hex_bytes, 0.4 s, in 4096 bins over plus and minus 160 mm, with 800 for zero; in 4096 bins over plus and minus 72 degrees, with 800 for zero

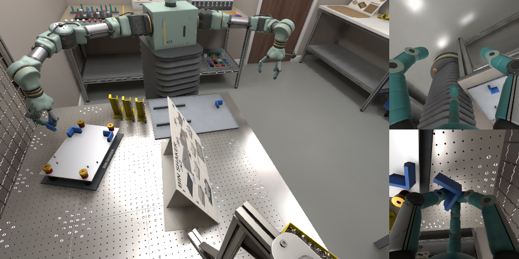R -589 662 700, 0 100 0, -92 0 38, 7, tips 0 -16 146, 6 7 143, -7 7 143. L 473 592 1131, 0 100 0, 25 0 -97, 94, tips 0 55 146, 47 -27 147, -47 -27 147. Base. Camera 767, 4 69 72, 100 -6 0

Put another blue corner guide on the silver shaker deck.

82382A8258067FC800FFF80080080080480180E7FD7F38067C58017E17FF80680057F80080080080080080080080080076532D922
